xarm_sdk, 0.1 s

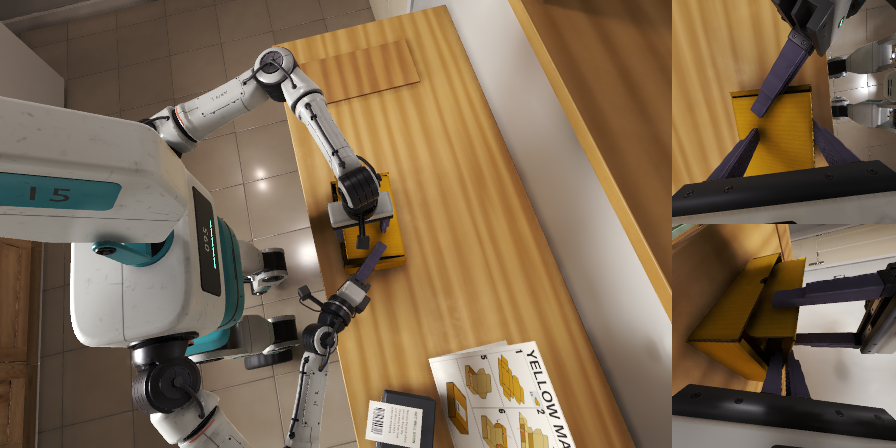R 483 -35 958, 67 69 -28, 34 5 94, 7. L 452 13 968, 1 -1 -100, -100 1 -1, 92. Base. Camera 399 -259 1852, -1 33 -94, 98 -20 -8
right.set_servo_cartesian([482.7, -35.4, 957.8, 106.3, -11.6, 132.5])
right.set_gripper_position(44)
left.set_servo_cartesian([452.4, 13.4, 967.7, -179.5, -0.4, -90.6])
left.set_gripper_position(609)
base.move(0.0, 0.0, 0.0)

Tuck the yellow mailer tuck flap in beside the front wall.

right.set_servo_cartesian([465.5, -53.8, 960.8, 106.6, -11.6, 133.0])
right.set_gripper_position(148)
left.set_servo_cartesian([456.4, 16.0, 967.3, -179.1, -0.2, -90.2])
left.set_gripper_position(600)
base.move(0.0, -0.1, 0.0)
